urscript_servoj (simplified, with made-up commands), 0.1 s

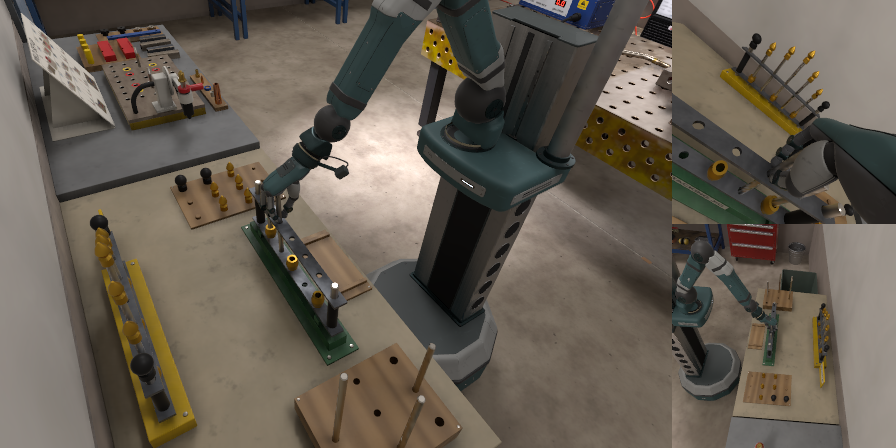R joints 9 24 126 -11 0, 562 -68 175, 6 -1 -100, 99 -16 6, 2, tips 15 37 124, 24 56 125, 6 54 125. Torso joints 628. Base. Camera 881 586 837, -43 -59 -69, -83 55 5
servoj([0.1630, 0.4210, 2.2015, -0.1862, -0.0076])
rq_move(249)
set_thumb([0.015, 0.037, 0.124])
set_index([0.024, 0.056, 0.125])
set_middle([0.006, 0.054, 0.125])
set_torso([0.628])
set_base([0.000, 0.000, 0.0000])

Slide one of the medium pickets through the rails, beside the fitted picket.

servoj([0.1628, 0.4232, 2.2005, -0.1862, -0.0073])
rq_move(255)
set_thumb([0.016, 0.037, 0.124])
set_index([0.024, 0.057, 0.125])
set_middle([0.006, 0.054, 0.126])
